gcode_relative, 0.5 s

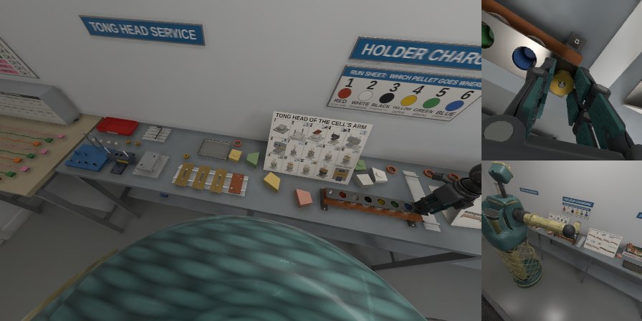R 551 -648 948, -2 0 -100, 28 -96 -1, 26. Base. Camera 121 16 1632, 57 14 -81, 23 -97 0

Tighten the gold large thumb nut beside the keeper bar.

G91 G1 X0.0 Y0.0 Z0.0 A-0.8 B-1.2 C-54.5 S18.0
